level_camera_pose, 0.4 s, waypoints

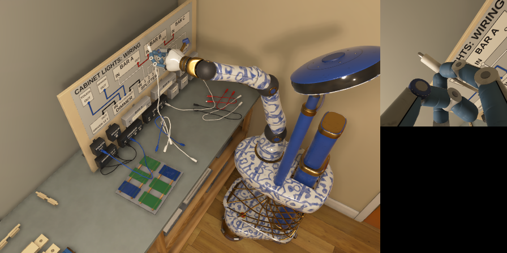R -152 728 1021, -83 10 55, 8 100 -5, 13, tips 0 28 101, 7 -1 142, -7 -1 142. Base. Camera 1360, 0 76 65, 100 0 0
R462682505417510555508600495013t500500500i500500500m500500500 B500500500

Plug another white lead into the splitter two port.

R466716515419525553521597486015t500500499i484498490m517498490
